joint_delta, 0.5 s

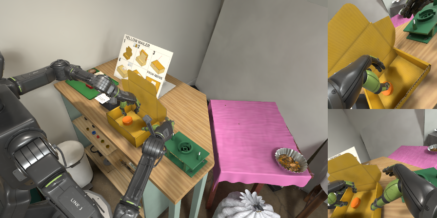R joints 5 65 1 115 82 -41 57, 492 -276 179, 24 83 -51, 96 -28 0, 96, tips 15 -12 123, 21 106 124, 4 106 125, -13 107 122, -28 104 102. L joints 83 11 -84 95 51 -78 64, 500 -81 121, 0 0 -100, -93 36 0, 41, tips 15 -19 125, 24 -75 126, 6 -75 126, -10 -40 66, -21 -39 60. Torso joints 389. Base. Camera 20 -778 883, 54 52 -67, 69 -72 0

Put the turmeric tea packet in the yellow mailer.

R500500500501499500501500 L498544508556494468537519t500513500i500489500m500488500r500500500l500500500 B500500500
